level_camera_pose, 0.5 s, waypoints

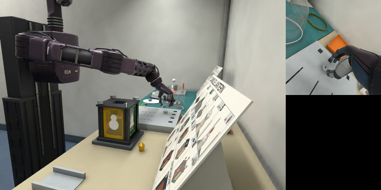R 126 237 927, 0 100 0, 98 0 -21, 31, tips 13 17 104, 20 61 105, 5 61 105, -9 34 56, -18 33 50. Base. Camera 287, 0 20 98, 100 -2 0
R531559482500600500598500479031t500500500i500500500m500500500r500500500l500500500 B500500500

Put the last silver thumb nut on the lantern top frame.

R531568482500600501598500479031
